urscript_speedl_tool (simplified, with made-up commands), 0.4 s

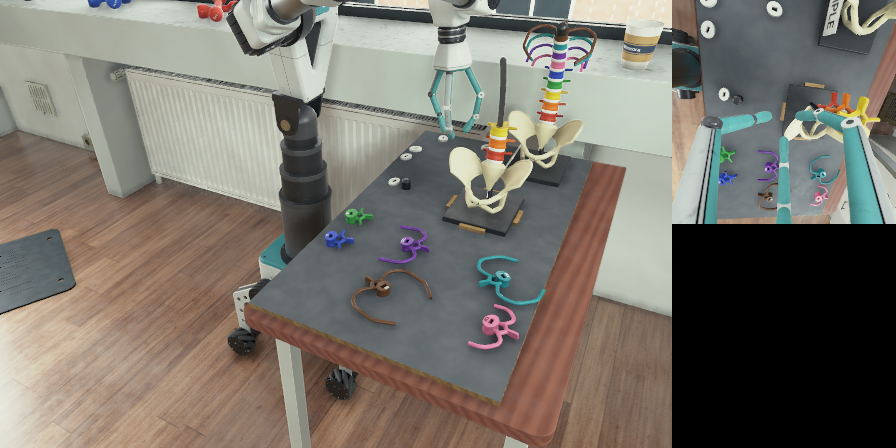R 257 520 1164, 9 99 -7, 61 -11 -78, 43, tips 0 -28 200, 24 13 199, -24 14 199. Base. Camera 1451, -2 55 83, 100 4 0

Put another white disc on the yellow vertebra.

speedl(in_tool([-0.068, -0.175, 0.120, 0.14, -0.01, -0.21]), a=5)
rq_move(192)
set_thumb([0.000, 0.000, 0.000])
set_index([0.000, 0.000, 0.000])
set_middle([0.000, 0.000, 0.000])
set_base([0.000, 0.000, 0.000])
